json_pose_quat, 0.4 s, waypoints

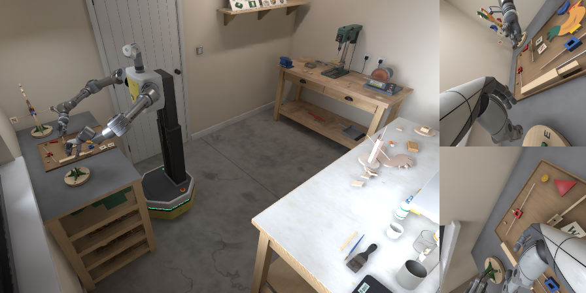R 659 -168 1027, 9 99 -7, 50 -10 -86, 26, tips 15 21 122, 17 80 124, 6 47 80, -11 43 71. L 666 99 984, 41 10 -91, -46 88 -12, 44, tips 14 -21 134, 25 -83 136, 7 -80 135, -11 -43 71. Base. Camera 750 1804 2081, -50 -63 -59, -78 62 0
{"right": {"position": [0.659, -0.168, 1.027], "rotation": [0.651, -0.713, -0.160, -0.205], "gripper": 0.026, "thumb": [0.015, 0.021, 0.122], "index": [0.017, 0.080, 0.124], "middle": [0.006, 0.047, 0.080], "ring": [-0.011, 0.043, 0.071]}, "left": {"position": [0.666, 0.099, 0.984], "rotation": [0.216, -0.247, 0.945, -0.005], "gripper": 0.044, "thumb": [0.014, -0.021, 0.134], "index": [0.025, -0.083, 0.136], "middle": [0.007, -0.080, 0.135], "ring": [-0.011, -0.043, 0.071]}, "base": [0.000, 0.000, 0.000]}

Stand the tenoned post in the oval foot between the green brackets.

{"right": {"gripper": 0.027, "index": [0.016, 0.080, 0.124], "ring": [-0.011, 0.044, 0.071]}, "left": {"position": [0.644, 0.028, 0.974], "rotation": [0.342, -0.083, 0.936, -0.004], "gripper": 0.038, "thumb": [0.014, -0.026, 0.134], "index": [0.025, -0.077, 0.136], "middle": [0.007, -0.076, 0.135], "ring": [-0.011, -0.043, 0.070]}}
